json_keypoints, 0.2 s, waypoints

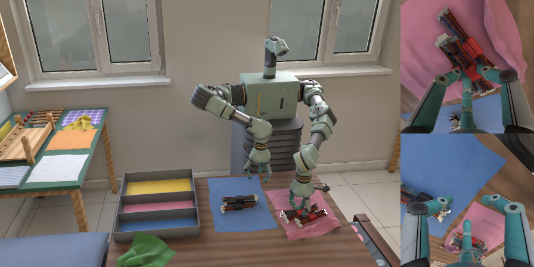R 427 -147 83, 0 0 -100, -4 100 0, 61, tips 0 -39 146, 34 19 146, -33 19 146. L 620 -21 38, 0 5 -100, 99 14 0, 12, tips 0 27 147, 5 -4 146, -6 -4 146. Base. Camera 1656 -543 973, -88 10 -47, 12 99 -2
{"right": {"points": [427.4, -147.8, 203.4, 428.9, -188.0, 83.3, 425.9, -106.8, 83.5], "thumb": [0.0, -38.9, 146.4], "index": [33.5, 19.2, 146.3], "middle": [-33.2, 19.2, 146.2]}, "left": {"points": [620.0, -26.7, 158.3, 635.3, -18.6, 38.5, 604.0, -23.1, 38.3], "thumb": [0.0, 27.0, 146.9], "index": [5.3, -4.3, 146.4], "middle": [-6.1, -4.3, 146.0]}, "base": [0.0, 0.0, 0.000]}

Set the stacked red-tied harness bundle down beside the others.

{"right": {"points": [427.4, -147.5, 203.4, 428.9, -187.9, 83.3, 425.9, -106.7, 83.5], "thumb": [0.0, -39.0, 146.4], "index": [33.7, 19.0, 145.9], "middle": [-33.3, 19.2, 146.1]}, "left": {"points": [620.0, -26.2, 168.3, 629.5, -19.0, 48.5, 609.7, -21.8, 48.4], "thumb": [0.0, 14.7, 142.3], "index": [-7.1, 4.2, 137.7], "middle": [6.3, 3.8, 137.7]}, "base": [-0.1, -0.1, 0.000]}
